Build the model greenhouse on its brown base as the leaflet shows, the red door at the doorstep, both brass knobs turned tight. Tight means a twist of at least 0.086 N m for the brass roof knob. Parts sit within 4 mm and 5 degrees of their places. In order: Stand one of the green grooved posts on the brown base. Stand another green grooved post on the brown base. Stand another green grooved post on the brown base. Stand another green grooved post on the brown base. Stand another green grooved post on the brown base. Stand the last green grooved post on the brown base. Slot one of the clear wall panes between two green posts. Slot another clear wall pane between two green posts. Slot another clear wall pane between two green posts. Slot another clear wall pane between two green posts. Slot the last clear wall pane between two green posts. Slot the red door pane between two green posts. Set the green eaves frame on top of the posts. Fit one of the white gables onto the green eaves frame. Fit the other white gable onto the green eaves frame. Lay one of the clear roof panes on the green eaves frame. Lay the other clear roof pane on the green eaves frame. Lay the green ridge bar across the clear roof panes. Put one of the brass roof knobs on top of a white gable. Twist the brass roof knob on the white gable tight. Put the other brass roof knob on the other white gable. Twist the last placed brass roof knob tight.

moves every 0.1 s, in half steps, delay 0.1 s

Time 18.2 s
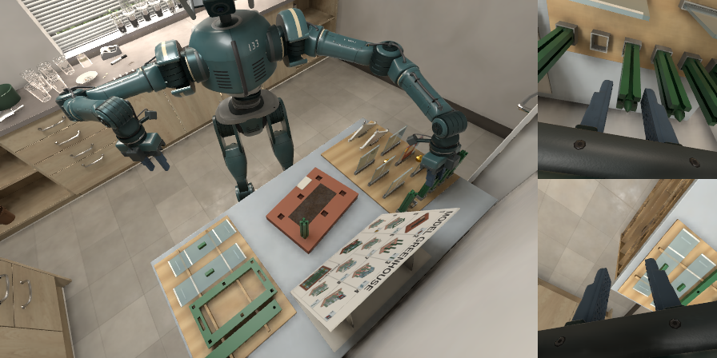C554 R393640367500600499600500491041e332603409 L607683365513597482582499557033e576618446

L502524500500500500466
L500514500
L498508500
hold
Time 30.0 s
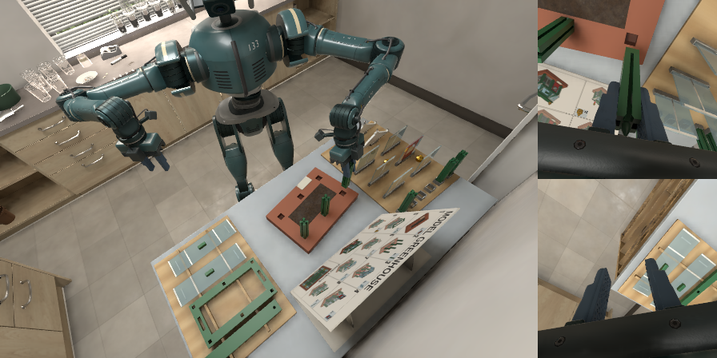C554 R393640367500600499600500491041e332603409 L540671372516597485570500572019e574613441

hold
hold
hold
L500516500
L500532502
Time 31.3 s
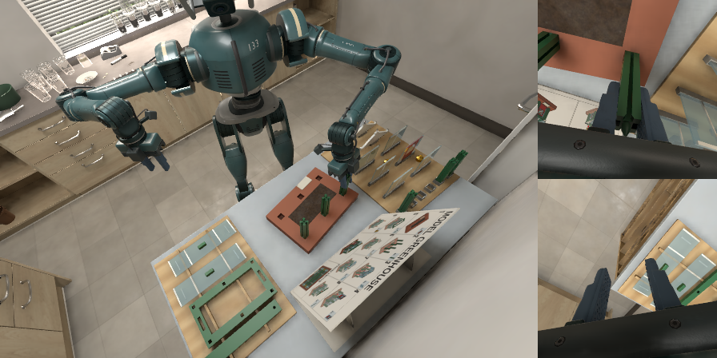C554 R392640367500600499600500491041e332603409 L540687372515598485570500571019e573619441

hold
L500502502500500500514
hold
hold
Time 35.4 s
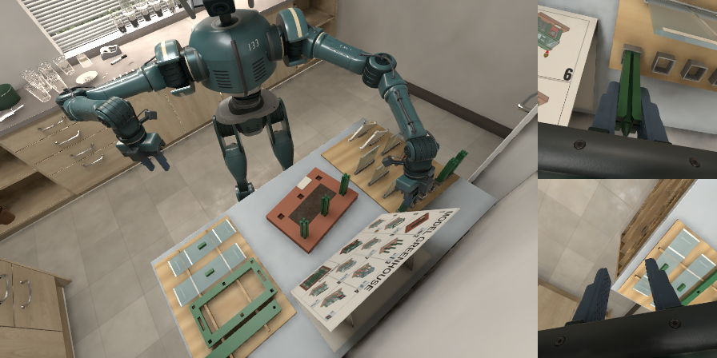C554 R392640367500600499600500491041e332603409 L587688351513597482582500557020e569621434

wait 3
L500482500
L500460500
L498432500
L492418501
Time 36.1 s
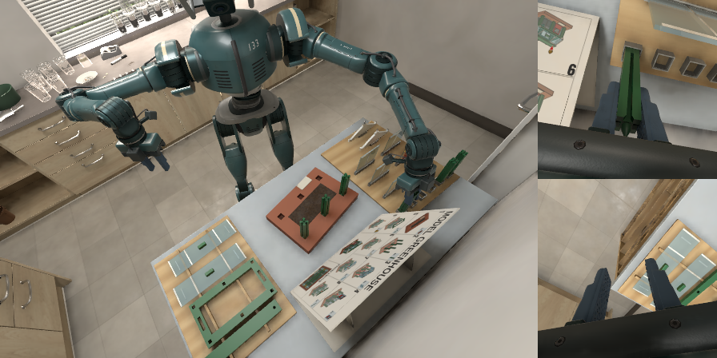C554 R393640367500600499600500491041e332603409 L587683351513597482582500557019e570618435

L480408500500498500500
Re500502500 L466408501e507456505
L450414501500498500500
L434422500500496500500
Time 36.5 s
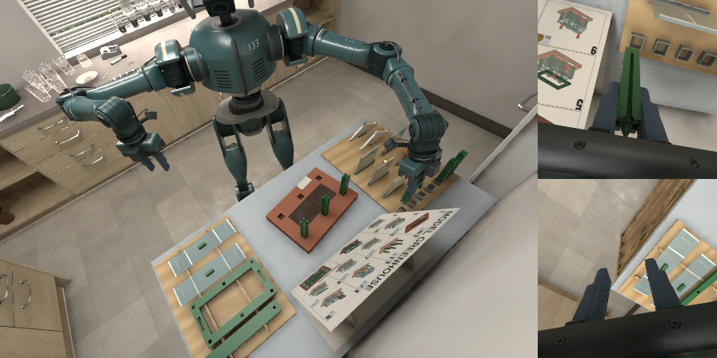C554 R393640367500600499600500491041e332603409 L582664351514597482582500558019e572609437

L414436500502496500500
L401448499502494500500
L387464498500494502500e484482481
L381476499500494502500e477482472
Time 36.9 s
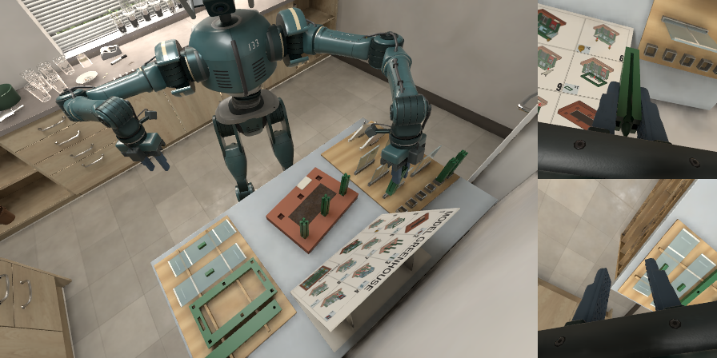C554 R393640367500600499600500491041e332603409 L566652351515597482580499560019e570605435

L379486499500494500500e473484470
L375488499500494500500
L375492499500494500500
L375492499500494502500
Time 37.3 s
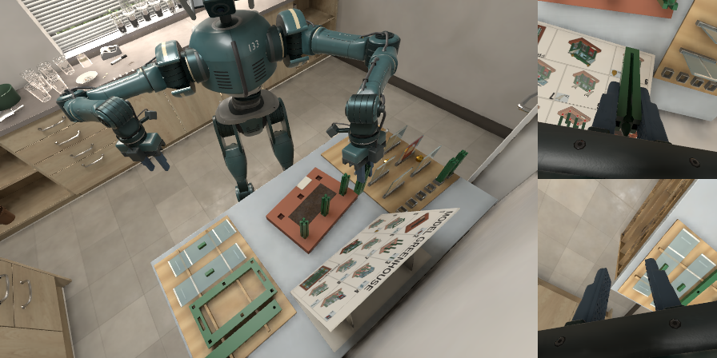C554 R393640367500600499600500491041e332604409 L538648351515597483577500564019e562602426

L375492499500494502500
L376494501500494500500
L382500501500494500500e436492454
L383512499500494500500e432496456
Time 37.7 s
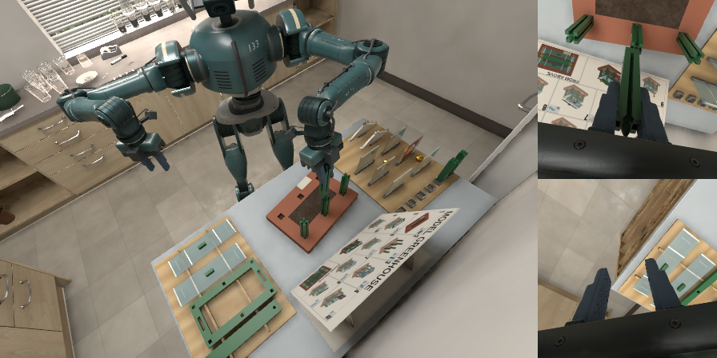C554 R393640367500600499600500491041e332604409 L512647351516597483574500568019e550601416

L391528498500494502500e432508460
L400546499500494502500e435516466
L420564499500496500500e443528473
L440576499
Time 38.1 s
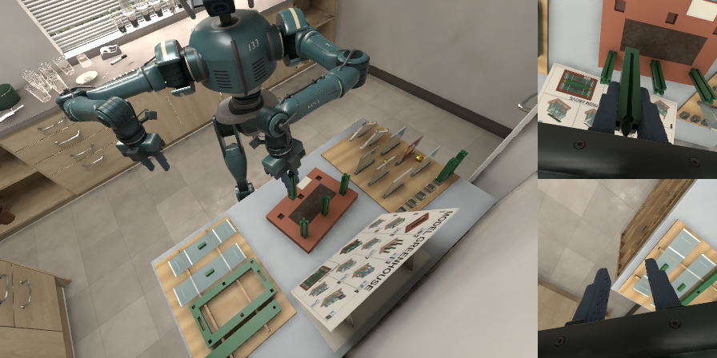C554 R392640367500600499600500491041e332604409 L490654351516597484571500571019e536604409

L462582499500498500500
L478578500
L490560501
L496542500
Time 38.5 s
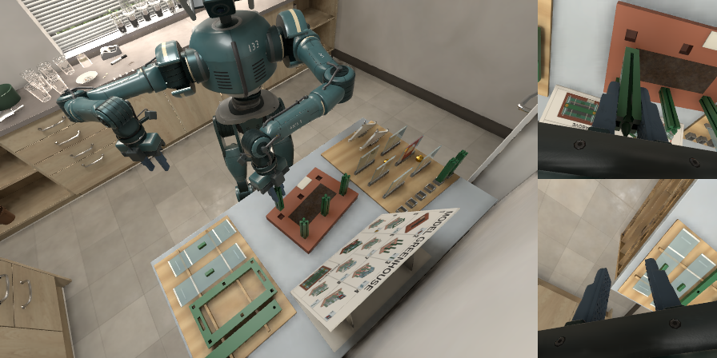C554 R393640367500600499600500491041e332604409 L482668351516597485570500572019e532611407

L500520500
hold
hold
hold
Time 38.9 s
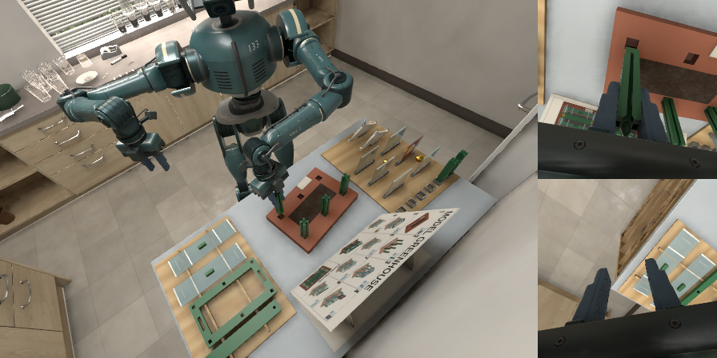C554 R393640367500600499600500491041e332604409 L482674351516597484570500572019e531614407

L500516500
L500532500500500502500
L500540502
L502538500
L500534500e496510500
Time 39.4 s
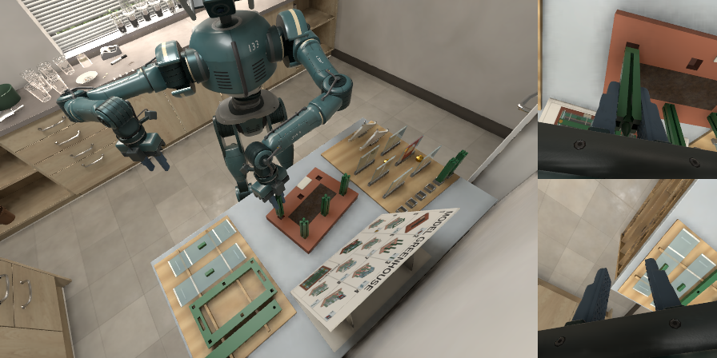C554 R393640367500600499600500491041e332604409 L482679352515598485570500572019e531617407

L498528500
L498524500
L500522502
L500514500
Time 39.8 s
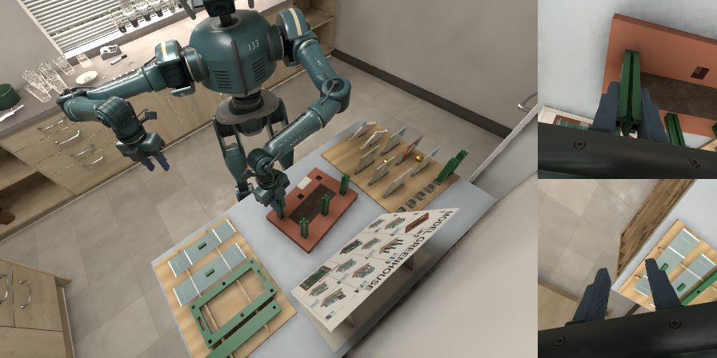C554 R392640367500600499600500491041e332604409 L482686352516598484570500572019e531620407

L500504500
hold
hold
L500500500
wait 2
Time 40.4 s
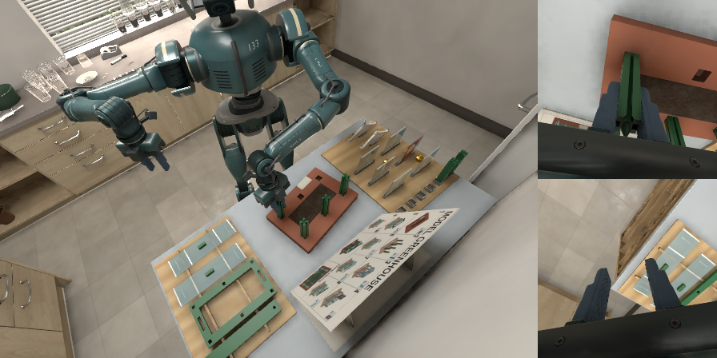C554 R392640367500600499600500491041e332604409 L482687352515598484570500572019e530620407

hold
L500500500500500500514
hold
hold
hold
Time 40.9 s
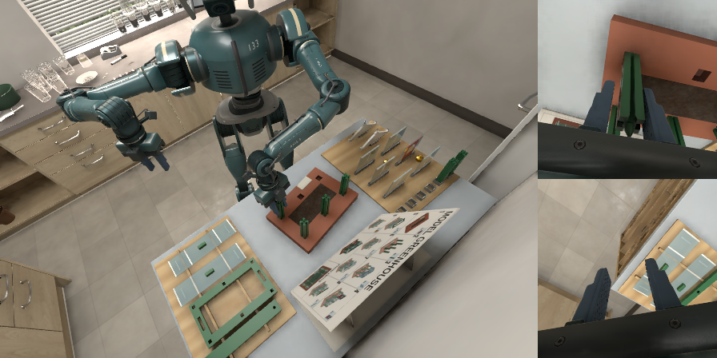C554 R392640367500600499600500491041e332604409 L482687352516598484570500572033e530620407

L500494500
L500476500
L500456500
L500436500
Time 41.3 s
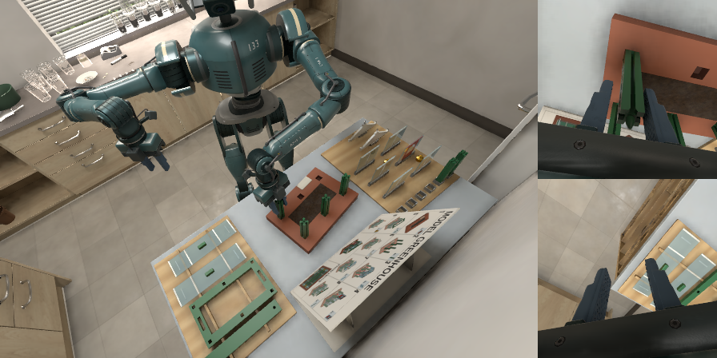C554 R393640367500600499600500491041e332604409 L482684352515598484570500572033e531620407

L502434502
L510442501
L529458505500502500500
L559470511e550478518
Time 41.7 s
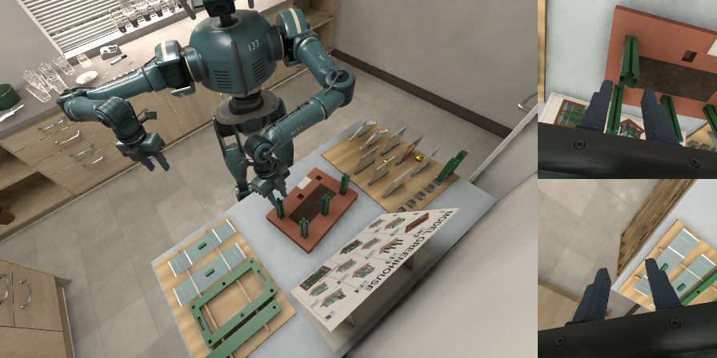C554 R392640367500600499600500491041e332604409 L484671352515598484570501571033e534613408

L586478516500502500500e573480532
L602484521500504500500e584484543
L613492524502504500500
L619494523500504500500
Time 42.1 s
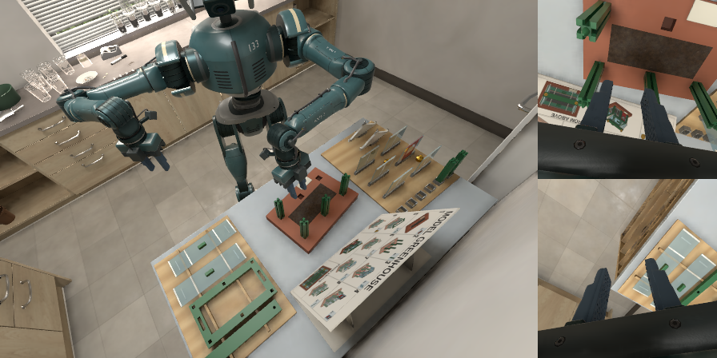C554 R392640367500600499600500491041e332604409 L504667356515597484572500569033e551610416

L619496523500504500500
L619498523500506500500
L621498523e564494566
L621498523502504500500e556492567
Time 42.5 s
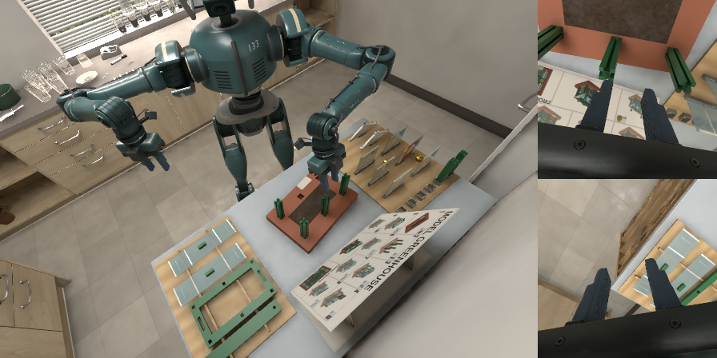C554 R393640367500600499600500491041e332604409 L529666361514598483574501567033e567610430

L623496523500504500500e550496568
L623498523500504500500e544500566
L621498523500504500500e536502563
L623498525500504498500e532500559
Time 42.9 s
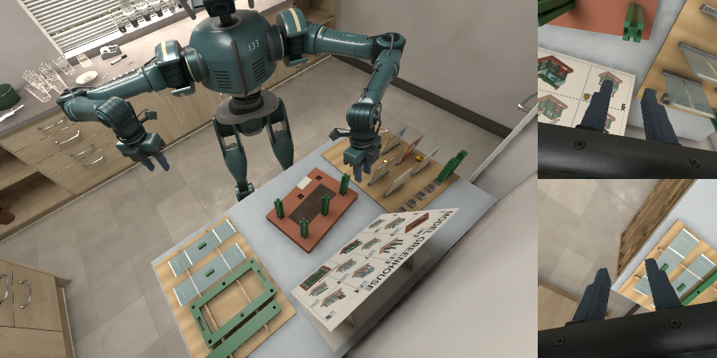C554 R392640367500600499600500491041e332604409 L555666366514598483576501565033e576609445

L619500523500506498500e525500554
L621498523e520498548
L623498523500504500500
L621498525500504500500
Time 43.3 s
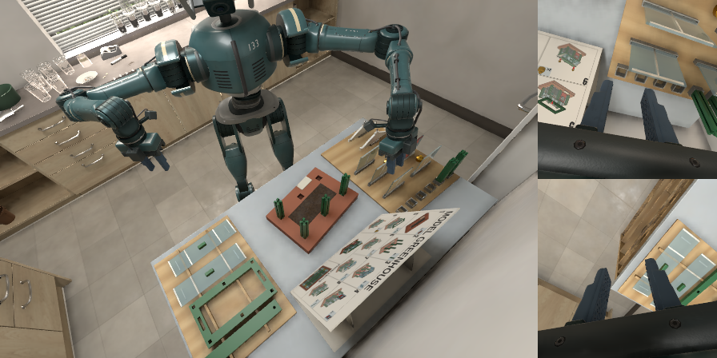C554 R392640367500600499600500491041e332604409 L577666370514597482578500562033e580609453

L619498523500506500500
L619498523
L619502523500504498500
L615506524500504498500
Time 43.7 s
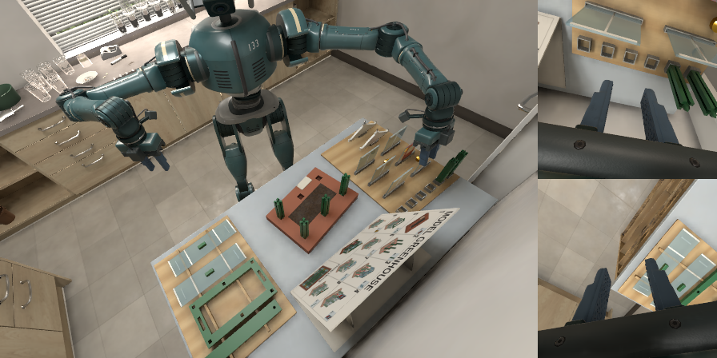C554 R392640367500600499600500491041e332604409 L605665375513598482580500559033e582610458

L608512520500504498500e495500486
L594518516500504498500
L569522512
L545528508500502500500
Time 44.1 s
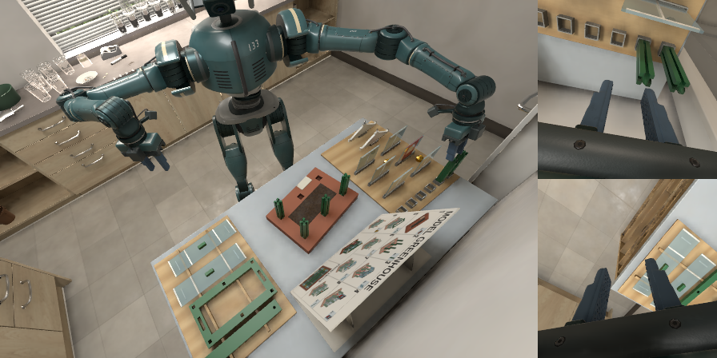C554 R392640367500600499600500491041e332604409 L624668379513598482582500557033e581611455

L522524504
L508514501
hold
hold
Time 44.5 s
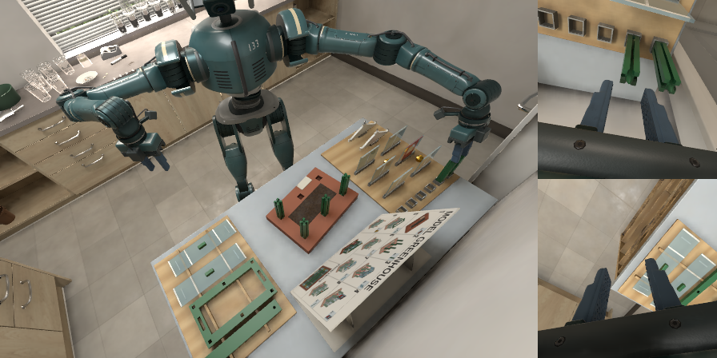C554 R392640367500600499600500491041e332604409 L628672379512598482582500557033e580613452

hold
L500514500
L500528500
L500542500
L500546500500500498500
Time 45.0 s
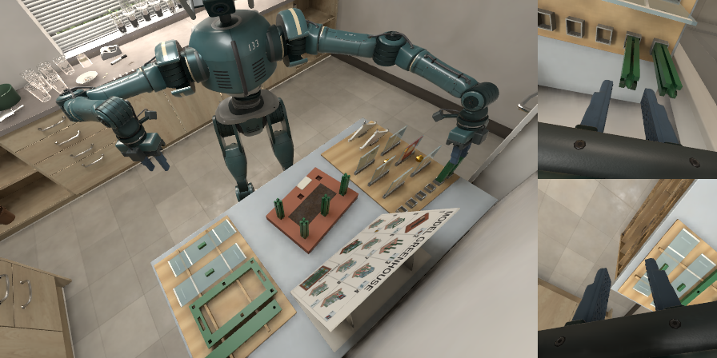C554 R392640367500600499600500491041e332604409 L628676380513598482582500557033e579615451

L498548498
L498546498
L500536500
L500526500500500500466
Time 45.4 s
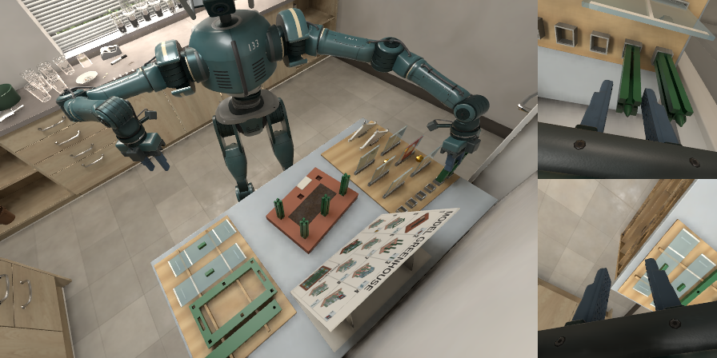C554 R393640367500600499600500491041e332604409 L628685379513597482582499557033e578618450

L500514500
L500506500
hold
L500502500
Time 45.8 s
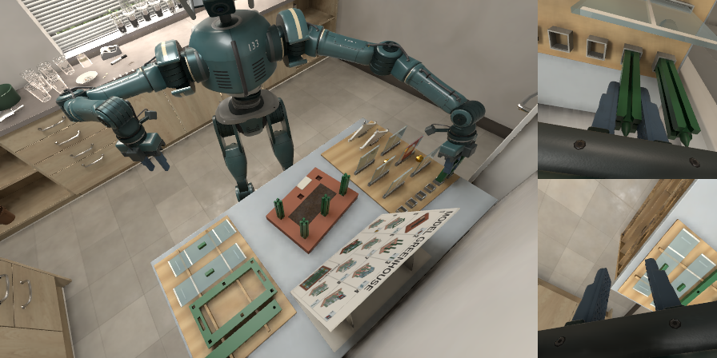C554 R392640367500600499600500491041e332604409 L628688379513597482582499557020e578620450

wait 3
L500482500
L500460500
L498432500
L490416503e514460521
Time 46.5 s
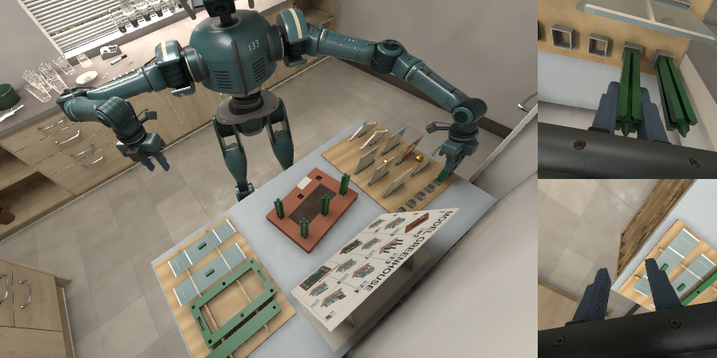C554 R393640367500600499600500491041e332604409 L628683379513597482582499557019e579617452

L478406504e515454533
L465408507
L445416513500498500500
L427428517500496502500
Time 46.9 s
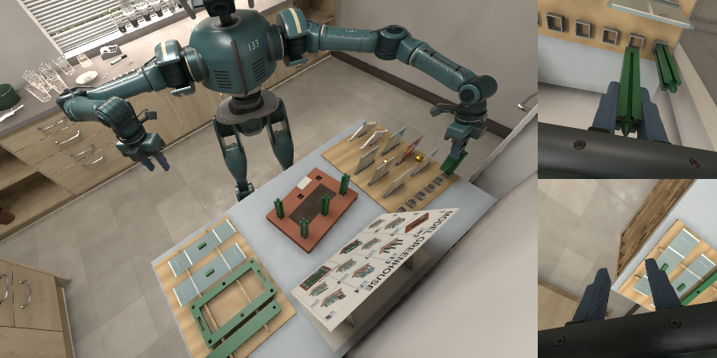C554 R392640367500600499600500491041e332604409 L622664381514597482582499557019e582609460

L409446518500496502500
L395464520
L388482522502496500500
L380494525
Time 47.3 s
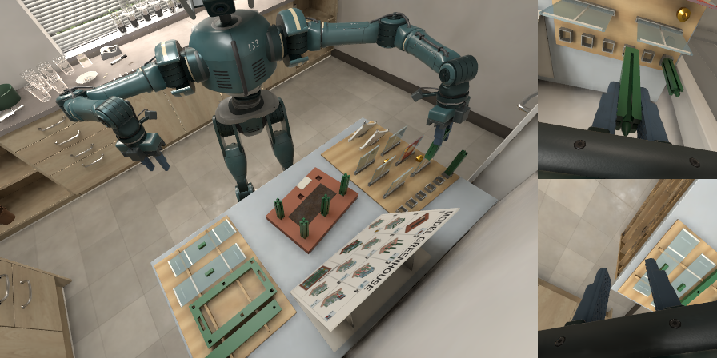C554 R392640367500600499600500491041e332604409 L603654385514597482581499559019e584607470

L376502523500496502500e502496522
L377508521500496502500e501496512
L377508517500494502500e500498496
L375510511e498500480
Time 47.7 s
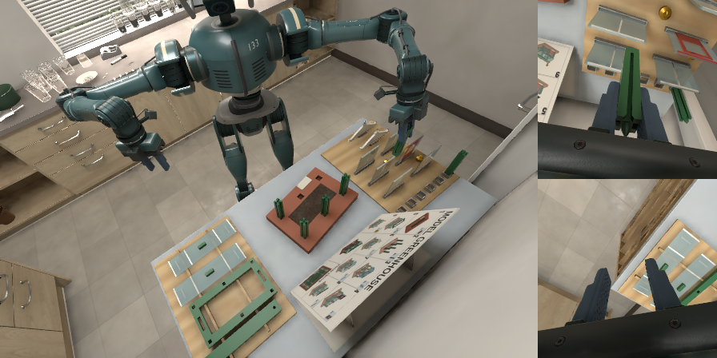C554 R393640367500600499600500491041e332603409 L581653389515597482579499561019e585607473

L372508504502496502500e494496458
L373510497502494502500
L372508488500494502500
L376508479500494502500
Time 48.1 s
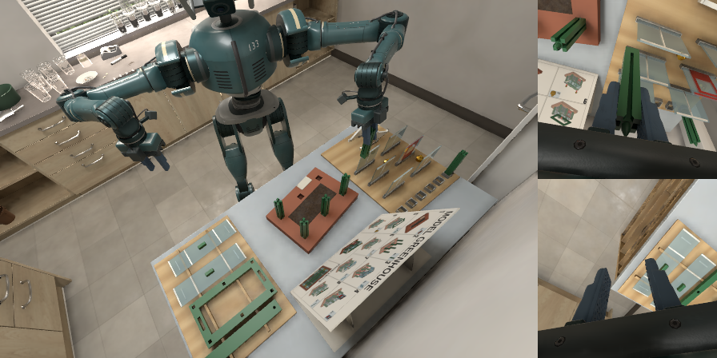C554 R393640367500600499600500491041e332604409 L551655391515597483576499565019e583606461

L381508469500494500500
L380510459500494500500e452496390
L385512452500494500500e442492393
L393514447498494502500
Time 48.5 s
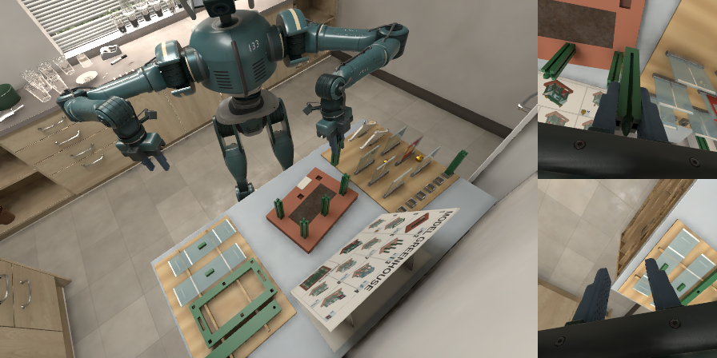C554 R393640367500600499600500491041e332604409 L526657384516597484573499568019e573605439

L399526449498494502500
L407538452
L428554464500498500500
L449560474500498500500
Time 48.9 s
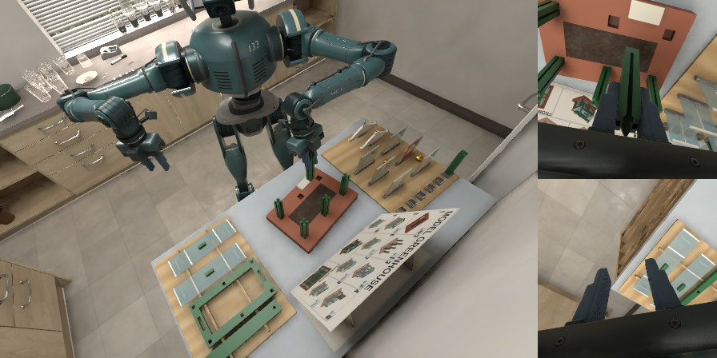C554 R393640367500600499600500491041e332604409 L506664374516597484571500571019e559609422

L477554486
L491540495
L498520500
L500506500
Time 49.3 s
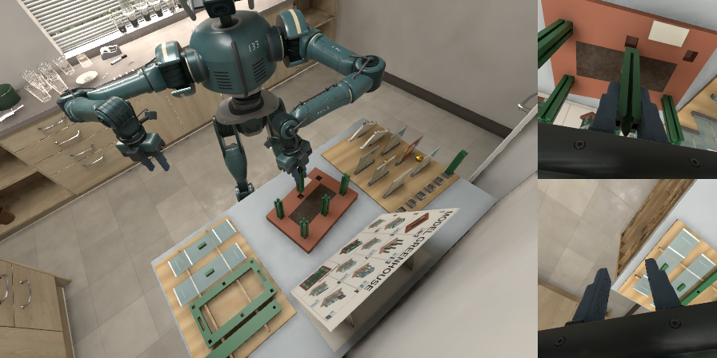C554 R393640367500600499600500491041e332604409 L501673371516597484570500571019e556613420

hold
hold
L500514500e500498500
L500530500502498502500
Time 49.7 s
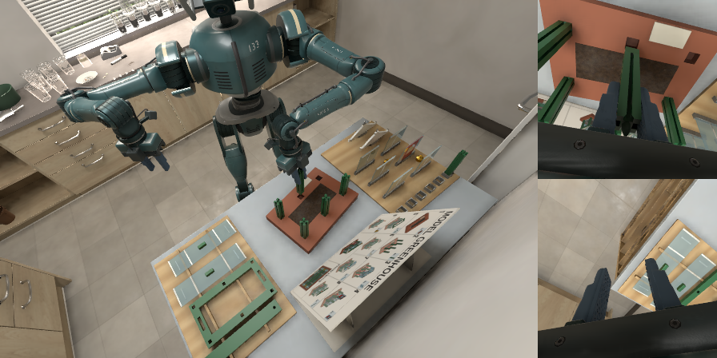C554 R393640367500600499600500491041e332604409 L501675371516597484570500571019e556614420

L498540500
L500538500
L500532500
L500528500
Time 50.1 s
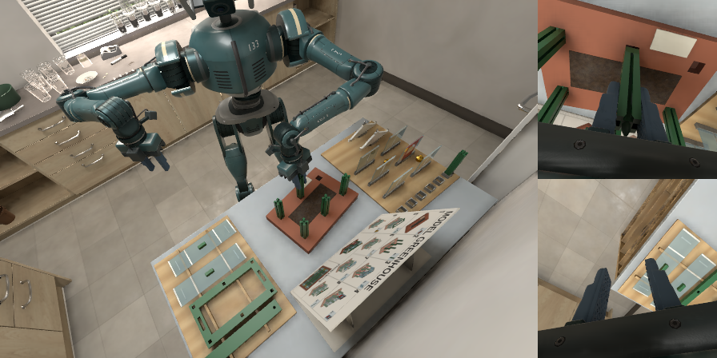C554 R392640367500600499600500491041e332604409 L501683371515598485570500572019e555617420

L500524500
L500522500
L500512500
L500504500
